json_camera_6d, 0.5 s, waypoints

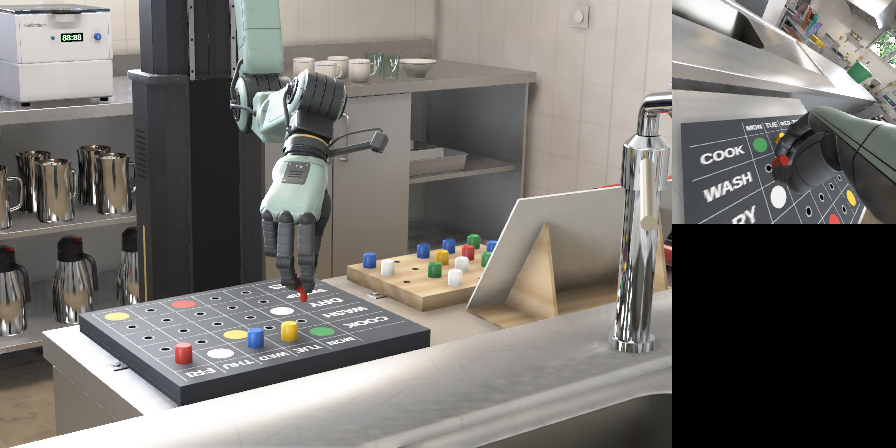R -44 72 1556, -1 97 25, -27 24 -93, 12, tips 20 42 148, 31 74 149, 8 72 149, -13 52 68. Camera 511, 1 -97 -24
{"arm": {"position": [-0.044, 0.072, 1.556], "rotation": [0.962, 0.076, -0.261, -0.272, 0.240, -0.932], "gripper": 0.012, "thumb": [0.020, 0.042, 0.148], "index": [0.031, 0.074, 0.149], "middle": [0.008, 0.072, 0.149], "ring": [-0.013, 0.052, 0.068]}}

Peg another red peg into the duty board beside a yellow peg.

{"arm": {"position": [-0.046, 0.091, 1.553], "rotation": [0.962, 0.075, -0.263, -0.273, 0.229, -0.934], "gripper": 0.000, "thumb": [0.021, 0.056, 0.144], "index": [0.029, 0.066, 0.146], "middle": [0.008, 0.065, 0.146], "ring": [-0.013, 0.052, 0.067]}}
